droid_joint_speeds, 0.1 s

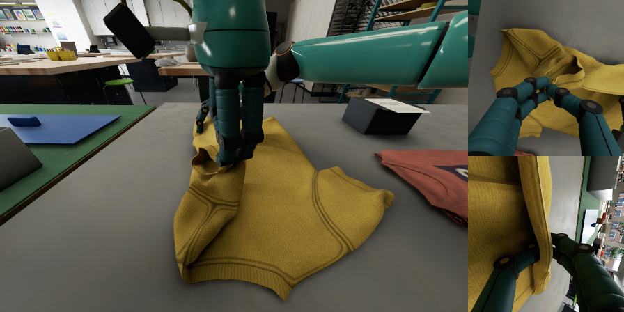R joints 77 31 -57 64 113 -55 -68, 555 76 31, -8 80 -59, -5 59 81, 0, tips 0 -6 146, 12 4 147, -12 6 147. L joints 108 40 -84 117 -89 79 121, 357 6 90, 0 0 -100, 93 36 0, 0, tips 0 8 144, 12 -3 146, -12 -1 146. Torso joints 442. Base. Head 0 35. Camera 193 0 198, 82 0 -57, 0 -100 0

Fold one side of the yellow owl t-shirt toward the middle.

[0.01, 0.05, 0.01, 0.06, 0.00, -0.02, 0.04, 1.00, 0.000, -0.109, 0.060, 0.000, 0.098, 0.045, 0.000, 0.090, 0.040, 0.00, 0.00, 0.00, 0.00, 0.00, 0.00, 0.00, 1.00, 0.000, 0.000, 0.000, 0.000, 0.000, 0.000, 0.000, 0.000, 0.000, 0.000, 0.000, 0.000, 0.00, 0.00, 0.00]
